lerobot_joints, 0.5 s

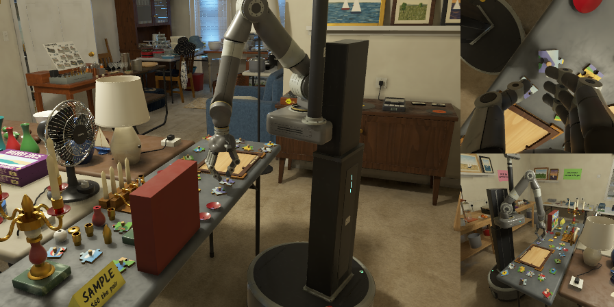R joints -60 34 -7 135 14 15 -22, 279 293 73, 0 0 -100, 57 82 0, 24, tips 0 -24 175, 30 22 178, 0 22 178, -30 22 178. Torso joints 780. Base. Camera -743 1473 722, 60 -72 -34, -77 -63 -2
{"j1.pos": -59.7, "j2.pos": 33.7, "j3.pos": -6.8, "j4.pos": 134.6, "j5.pos": 13.9, "j6.pos": 14.6, "j7.pos": -22.0, "grip.pos": 15, "thumb_x.pos": 0.0, "thumb_y.pos": -24.4, "thumb_z.pos": 175.5, "index_x.pos": 30.3, "index_y.pos": 22.4, "index_z.pos": 177.8, "middle_x.pos": 0.0, "middle_y.pos": 22.4, "middle_z.pos": 177.8, "ring_x.pos": -30.3, "ring_y.pos": 22.4, "ring_z.pos": 177.8, "t1.pos": 779.7, "forward.pos": 0.0, "left.pos": 0.0, "turn_left.pos": 0.0}

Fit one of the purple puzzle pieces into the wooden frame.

{"j1.pos": -64.4, "j2.pos": 37.1, "j3.pos": -6.8, "j4.pos": 130.5, "j5.pos": 14.9, "j6.pos": 14.9, "j7.pos": -16.2, "grip.pos": 15, "thumb_x.pos": 0.0, "thumb_y.pos": -24.3, "thumb_z.pos": 175.2, "index_x.pos": 30.3, "index_y.pos": 22.1, "index_z.pos": 177.8, "middle_x.pos": 0.0, "middle_y.pos": 22.1, "middle_z.pos": 177.8, "ring_x.pos": -30.3, "ring_y.pos": 22.1, "ring_z.pos": 177.8, "t1.pos": 779.7, "forward.pos": 0.0, "left.pos": 0.0, "turn_left.pos": 0.0}
